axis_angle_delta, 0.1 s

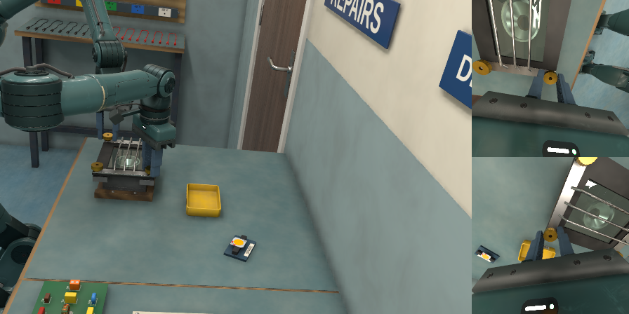R 513 -167 90, -1 -1 -100, -47 88 0, 27. L 411 2 90, 0 -2 -100, -98 18 0, 25. Base. Camera 456 -1119 623, 23 86 -45, 97 -19 13

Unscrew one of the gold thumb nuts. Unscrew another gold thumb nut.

right position: 0.0 0.0 0.0; rotation: 0.00 0.00 1.00 6.0; gripper: 3.9
left position: -0.2 0.0 -0.3; rotation: 0.05 0.14 0.99 5.6; gripper: 4.0
base: 0.0 0.0 0.0
